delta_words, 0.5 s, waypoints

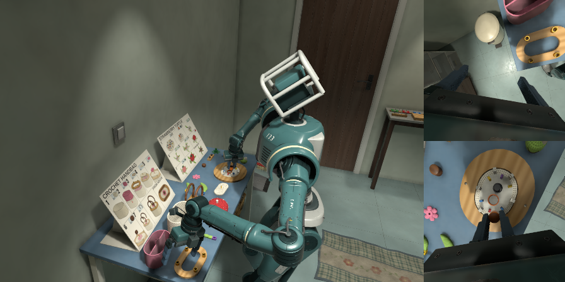R 131 927 1525, -6 96 27, 98 0 22, 22. L -97 814 742, -29 95 -10, 76 30 58, 110. Base. Camera 1003, 1 45 90, 100 -2 0

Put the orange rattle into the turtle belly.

R left 5 down 25 away 34 cw 3 close 22 L right 0
